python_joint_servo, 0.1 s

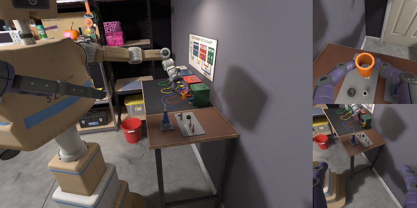R joints 89 70 -33 112 -82 42 166, 348 -256 1359, 26 80 -55, 97 -24 11, 126, tips 0 -74 146, 0 74 147. L joints 64 51 -47 36 -76 26 104, 526 408 1052, 47 -66 -59, -81 -58 0, 25, tips 0 22 146, 0 -20 146. Torso joints 628. Base. Camera 565 -479 1468, -21 85 -48, 98 20 -7
right.servo_j([1.545, 1.224, -0.584, 1.949, -1.439, 0.730, 2.891])
right.gripper.move(0.126)
right.move_thumb(0.000, -0.074, 0.146)
right.move_index(0.000, 0.074, 0.147)
left.servo_j([1.113, 0.887, -0.824, 0.634, -1.321, 0.446, 1.824])
left.gripper.move(0.025)
left.move_thumb(0.000, 0.022, 0.146)
left.move_index(0.000, -0.020, 0.146)
torso.move(0.628)
base.move(0.000, 0.000, 0.000)

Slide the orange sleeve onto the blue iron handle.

right.servo_j([1.516, 1.220, -0.559, 1.956, -1.442, 0.722, 2.890])
left.servo_j([1.123, 0.872, -0.844, 0.598, -1.321, 0.457, 1.803])
left.gripper.move(0.010)
left.move_thumb(0.000, 0.008, 0.141)
left.move_index(0.000, -0.001, 0.139)
torso.move(0.651)
